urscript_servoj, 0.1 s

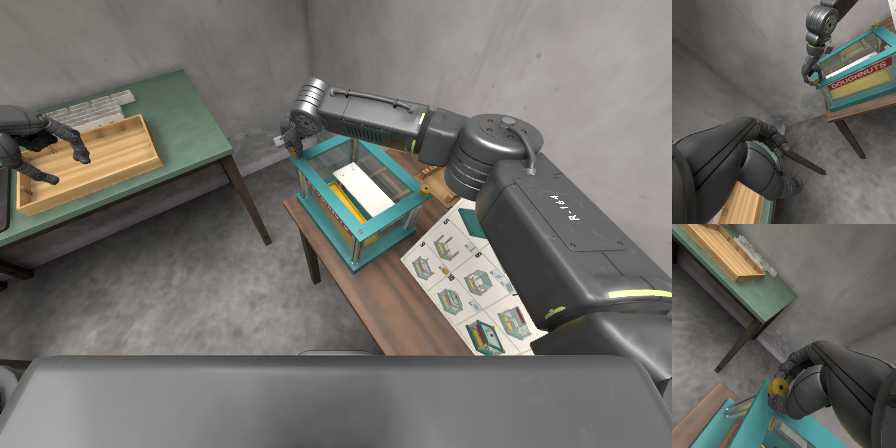R joints 81 5 -90 68 59 -54 36, 610 104 219, 3 -1 -100, 82 57 2, 17, tips 13 25 104, 20 54 105, 6 55 105, -9 36 47, -18 35 43. L joints 75 104 -59 119 106 -66 -8, 391 409 387, 1 0 -100, -91 42 -1, 34, tips 13 -16 105, 20 -62 105, 5 -63 105, -8 -34 56, -19 -34 49. Torso joints 788. Base. Head 0 58. Camera 121 3 663, 52 0 -85, 0 -100 0
servoj([1.4114, 0.0862, -1.5678, 1.1884, 1.0295, -0.9478, 0.6319]) # right
rq_move(200) # right
set_thumb([0.013, 0.025, 0.104]) # right
set_index([0.020, 0.054, 0.105]) # right
set_middle([0.006, 0.055, 0.105]) # right
set_ring([-0.009, 0.036, 0.047]) # right
set_little([-0.018, 0.035, 0.043]) # right
servoj([1.3171, 1.8127, -1.0329, 2.0750, 1.8466, -1.1471, -0.1408]) # left
rq_move(148) # left
set_thumb([0.013, -0.016, 0.105]) # left
set_index([0.020, -0.062, 0.105]) # left
set_middle([0.005, -0.063, 0.105]) # left
set_ring([-0.008, -0.034, 0.056]) # left
set_little([-0.019, -0.034, 0.049]) # left
set_torso([0.788])
set_base([0.000, 0.000, 0.0000])
set_head([0.0002, 1.0184])

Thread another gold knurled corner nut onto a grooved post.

servoj([1.4081, 0.0896, -1.5687, 1.1902, 1.0280, -0.9458, 0.6313]) # right
rq_move(247) # right
set_thumb([0.014, 0.044, 0.098]) # right
set_index([0.019, 0.046, 0.103]) # right
set_middle([0.005, 0.043, 0.101]) # right
servoj([1.3167, 1.8106, -1.0326, 2.0733, 1.8456, -1.1479, -0.1404]) # left
set_little([-0.018, -0.034, 0.048]) # left
set_base([0.000, 0.000, 0.0002])
